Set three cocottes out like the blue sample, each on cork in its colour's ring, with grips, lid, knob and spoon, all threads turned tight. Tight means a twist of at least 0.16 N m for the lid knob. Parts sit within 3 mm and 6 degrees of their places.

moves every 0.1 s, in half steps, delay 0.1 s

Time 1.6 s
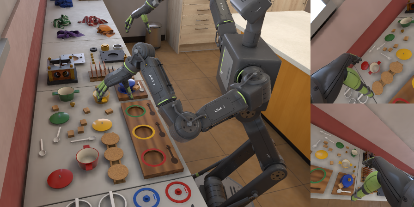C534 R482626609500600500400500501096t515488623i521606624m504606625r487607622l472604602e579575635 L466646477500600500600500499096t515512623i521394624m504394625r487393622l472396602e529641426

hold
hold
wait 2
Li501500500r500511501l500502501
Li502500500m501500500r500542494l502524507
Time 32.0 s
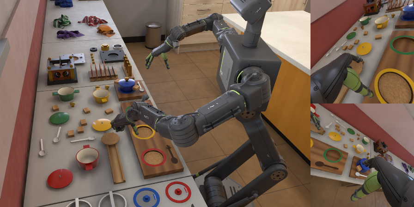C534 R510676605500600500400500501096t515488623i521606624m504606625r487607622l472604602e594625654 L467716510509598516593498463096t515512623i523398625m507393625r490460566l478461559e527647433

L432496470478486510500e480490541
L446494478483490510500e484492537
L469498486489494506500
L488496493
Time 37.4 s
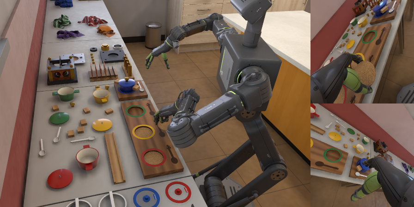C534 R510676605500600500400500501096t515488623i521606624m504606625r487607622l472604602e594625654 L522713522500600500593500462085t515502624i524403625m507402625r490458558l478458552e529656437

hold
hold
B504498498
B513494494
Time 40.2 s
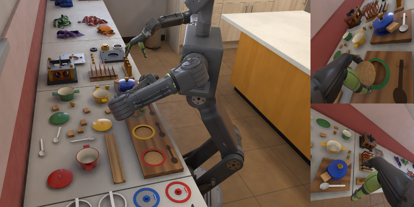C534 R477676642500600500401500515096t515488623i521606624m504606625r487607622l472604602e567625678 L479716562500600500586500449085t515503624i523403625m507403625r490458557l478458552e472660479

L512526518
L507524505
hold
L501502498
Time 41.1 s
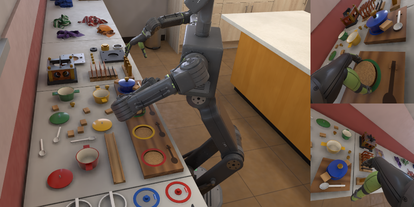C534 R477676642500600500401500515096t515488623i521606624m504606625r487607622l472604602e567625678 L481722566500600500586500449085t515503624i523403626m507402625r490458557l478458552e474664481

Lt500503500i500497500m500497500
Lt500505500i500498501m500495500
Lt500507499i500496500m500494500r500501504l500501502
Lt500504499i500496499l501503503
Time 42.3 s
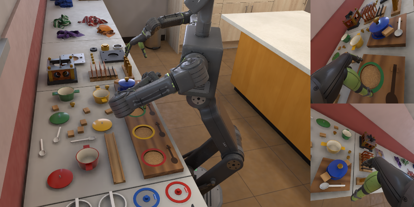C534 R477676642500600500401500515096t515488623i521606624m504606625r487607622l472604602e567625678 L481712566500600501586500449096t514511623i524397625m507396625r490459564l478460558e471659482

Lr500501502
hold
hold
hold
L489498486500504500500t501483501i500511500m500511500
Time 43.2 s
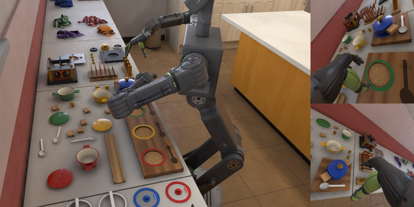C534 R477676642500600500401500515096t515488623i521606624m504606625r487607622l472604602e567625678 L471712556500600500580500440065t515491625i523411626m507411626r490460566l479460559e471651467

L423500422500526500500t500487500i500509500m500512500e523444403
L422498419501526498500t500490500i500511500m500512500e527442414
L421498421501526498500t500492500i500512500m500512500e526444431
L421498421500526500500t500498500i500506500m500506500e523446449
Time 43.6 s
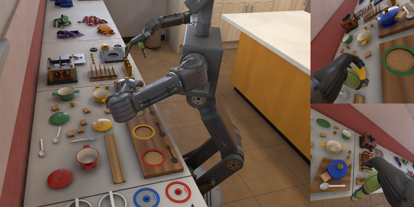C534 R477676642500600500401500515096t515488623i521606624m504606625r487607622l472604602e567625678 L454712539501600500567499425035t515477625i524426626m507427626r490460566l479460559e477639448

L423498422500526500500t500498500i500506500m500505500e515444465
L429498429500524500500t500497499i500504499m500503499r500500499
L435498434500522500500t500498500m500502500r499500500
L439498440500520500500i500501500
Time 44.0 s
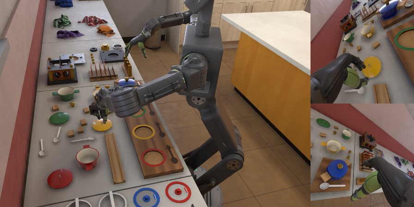C534 R477676642500600500401500515096t515488623i521606624m504606625r487607622l472604602e567625678 L439712525501600499554499416027t515474624i523432625m507432625r490460566l479460559e479630443

L440498443499520502500r500500501e509508489
L443498442498520499500e512538488
L441502437498522499500
L434506431500524500500
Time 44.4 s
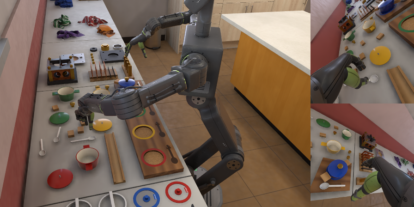C534 R477676642500600500401500515096t515488623i521606624m504606625r487607622l472604602e567625678 L423712510501600498539498408027t515474625i523432626m507432626r490460566l479460559e481633441

L444514443502522501500
L461522461502516501500
L479516478499508502500
hold
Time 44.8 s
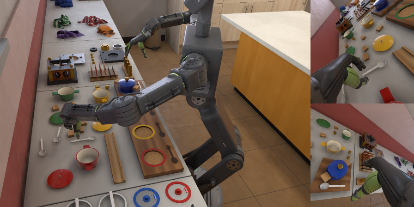C534 R477676642500600500401500515096t515488623i521606624m504606625r487607622l472604602e567625678 L414716501501600499528499404027t515474625i523432626m507432626r490460566l479460559e479640445

hold
L503498499
hold
hold
hold
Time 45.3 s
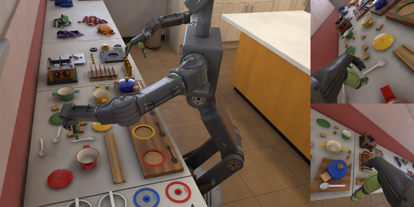C534 R477676642500600500401500515096t515488623i521606624m504606625r487607622l472604602e567625678 L414716501500600499528498404027t515474625i523432626m507432626r490460566l479460559e479640445

hold
L511514514
L521530527
L527544534
L527550534e492518518
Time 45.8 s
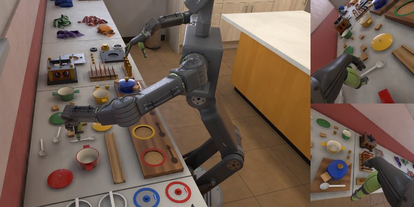C534 R477676642500600500401500515096t515488623i521606624m504606625r487607622l472604602e567625678 L416720505500600498528498404027t515474625i523432626m507432626r490460566l479460559e479642446

L519546522
L508534508
L502518501500500500500
hold
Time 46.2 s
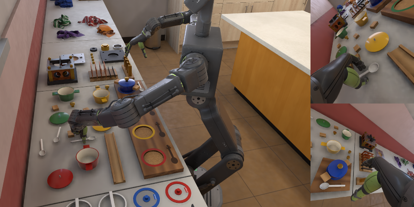C534 R477676642500600500401500515096t515488623i521606624m504606625r487607622l472604602e567624678 L419729509501600499528499404026t515474625i523434625m507433625r490460566l479460559e478645449

Li500498500
Li500497500
Lt500494499i500503500m500504500
Lt500494500
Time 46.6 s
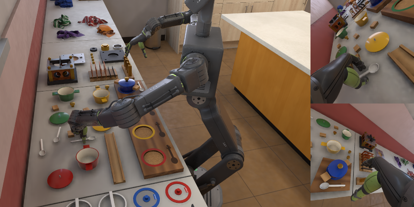C534 R478676642500600500401500515096t515488623i521606624m504606625r487607622l472604602e567624678 L419729509500600499528499404026t515474625i523434625m507433625r490460566l479460559e478646449

Lm500504500
Lt500496500i500504500m500505500
Lt500495500i500504500
Li500505500m500505500
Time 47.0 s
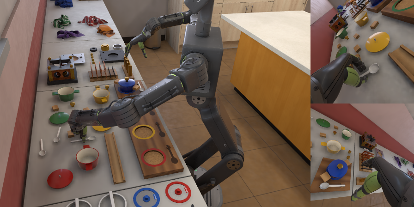C534 R477676642500600500401500515096t515488623i521606624m504606625r487607622l472604602e567624678 L419729510500600499528499404015t515468625i524437625m507439625r490460566l479460559e478646449

Lt500495500i500505500m500505500
Lt500495500i500505500m500505500
Li500505500m499500500
Lt499499499i500506500m500499500
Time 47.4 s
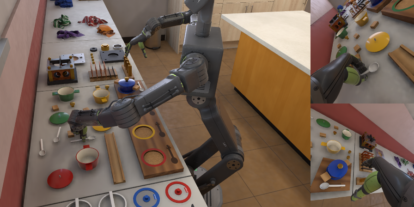C534 R478676642500600500401500515096t515488623i521606624m504606625r487607622l472604602e567624678 L419729509500600499528499404007t516465625i524442626m507443626r490460566l479460559e478646449

Lt499496498i499501499m500502499
Lt500491497i499502498m500505498r500500498l500500499
Lt501487496i499502498m500506498r500500497l500500497
Lt502489497i499504499r500500497
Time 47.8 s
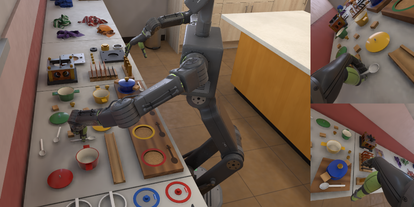C534 R477676642500600500401500515096t515488623i521606624m504606625r487607622l472604602e567624678 L419729509500600499528499404006t515464625i524443625m506443625r490460566l479460559e478646449

L504502495r500500497l501500498
L506488496498502499500r500500497l501499498
L513468501498506499500m499505498r500500497l501499498
L534454522500518500500
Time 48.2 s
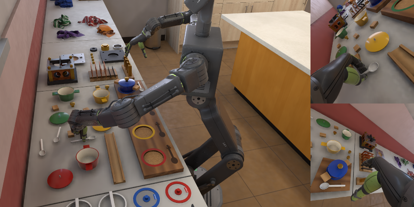C534 R477676642500600500401500515096t515488623i521606624m504606625r487607622l472604602e567624678 L420728509501600498527498404005t516463624i523443626m507444626r490460561l479460555e478644448

L561456545502532501500r500500497l500500498
L582468558502544501500e496482498
L592480565501548498500r500499497l500500498
L593488567501550498500
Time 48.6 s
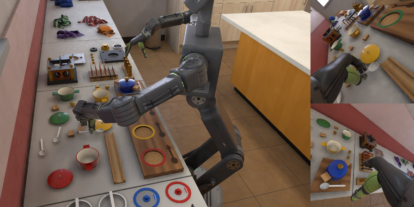C534 R478676642500600500401500515096t515488623i521606624m504606625r487607622l472604602e567624678 L434720519500600498501498400005t516463624i523443626m506444626r490460558l479459553e478640447

L593490567501550498500
L593490567501550498500t500490497r499499499l500499499
L593492567500552500500e473498545
L595492568502552501500
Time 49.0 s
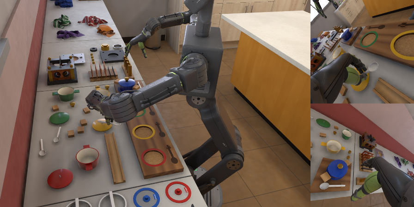C534 R477676642500600500401500515096t515488623i521606624m504606625r487607622l472604602e567625678 L451718532500600498469498405005t516463624i523443626m506444626r490459557l479459552e475641451

L593490567503550499500r500498499
L593490565501550498500
L593490565501550498500e474506578
L593492565501550498500e476504588
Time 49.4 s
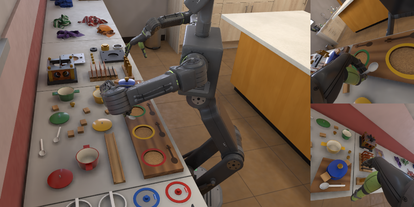C534 R477676642500600500401500515096t515488623i521606624m504606625r487607622l472604602e567625678 L474717550499600499431499428005t515463624i523443626m506444626r490457556l478458551e468642469

L592492565500550500500
L590492564500548500500
L584492561501546498500
L568492548501536498500
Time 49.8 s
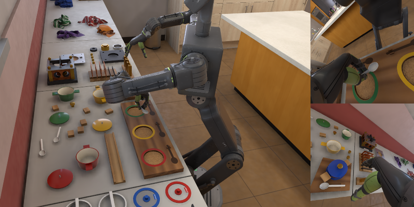C534 R477676642500600500401500515096t515488623i521606624m504606625r487607622l472604602e567624678 L494715564499600499409499458005t515463624i523443626m506444626r490457556l478458551e465644490

L551494533503526499500
L528496517502514501500e502498536
hold
hold
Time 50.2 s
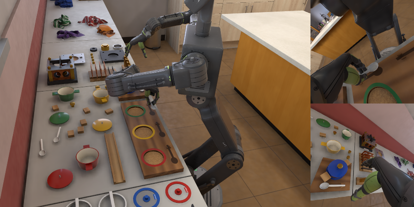C534 R478676642500600500401500515096t515488623i521606624m504606625r487607622l472604602e567624678 L503715571499600500403499474005t515463624i523443626m506444626r490457556l478458551e466645498

hold
hold
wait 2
L503506484498504499500
L505514469497508497500
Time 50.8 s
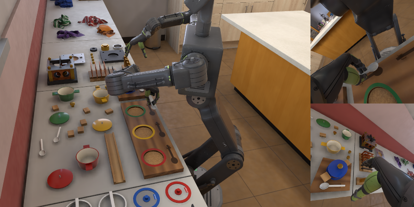C534 R477676642500600500401500515096t515488623i521606624m504606625r487607622l472604602e567624678 L503715571499600500403499474005t515463624i523443626m506444626r490457556l478458551e465645497

L505520463495510496500
L505524465496510498500
L503524477498506499500
L502522490498502499500
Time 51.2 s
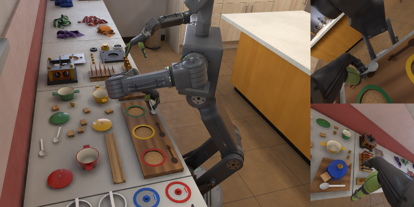C534 R477676642500600500401500515096t515488623i521606624m504606625r487607622l472604602e567624678 L503719564501600497402501480005t515463624i523443626m506444626r490457556l478458551e466647495

L502512496
hold
hold
hold
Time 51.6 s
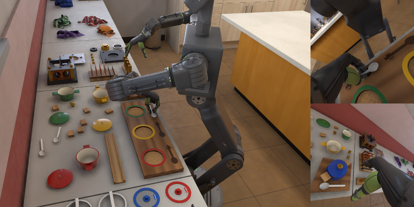C534 R477676642500600500401500515096t515488623i521606624m504606625r487607622l472604602e567624678 L504722563502600496402501481005t515463624i523443626m506444626r490457556l478458551e467649495

Lt501491498i499505498m500506497
hold
hold
L503498499500498500500
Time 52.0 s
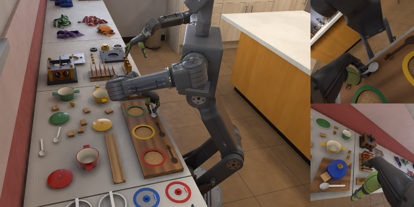C534 R477676642500600500401500515096t515488623i521606624m504606625r487607622l472604602e567624678 L504722563502600496402501481005t515464625i523443625m507444625r490457556l478458551e467649495

L502498501500494500500
L501498503500492500500
L500498504
L499498506
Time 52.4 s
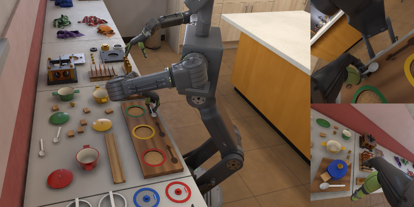C534 R477676642500600500401500515096t515488623i521606624m504606625r487607622l472604602e567624678 L504722564502600496403501477005t516464625i523443625m507444625r490457556l478458551e467649495

L499498506
L499498506
L499498506e499494513
L499500506
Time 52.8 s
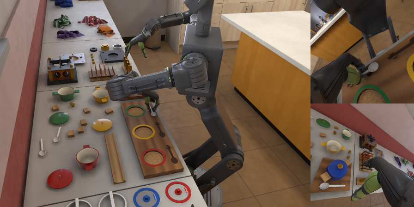C534 R477676642500600500401500515096t515488623i521606624m504606625r487607622l472604602e567624678 L503722566502600496403501477005t516464625i523443625m507444625r490457556l478458551e467649497

L499500508
L499498508
L499496506
L499498506
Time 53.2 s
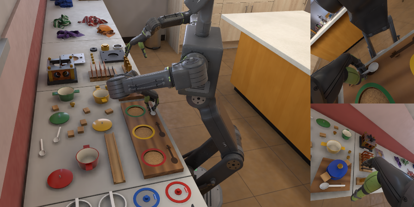C534 R477676642500600500401500515096t515488623i521606624m504606625r487607622l472604602e567625678 L503722568502600496403501477005t516464625i523443625m507444625r490457556l478458551e467649499

L499498506
L499498506
L499498506
L499500506504500502500
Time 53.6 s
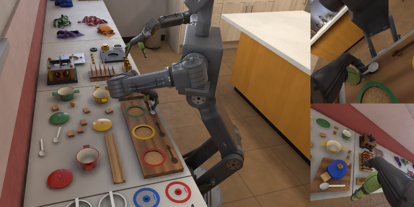C534 R477676642500600500401500515096t515488623i521606624m504606625r487607622l472604602e567625678 L502722570502600496403501477005t516464625i523443625m507444625r490457556l478458551e467649500

L499502506507500503500
L500502504507500503500
hold
hold
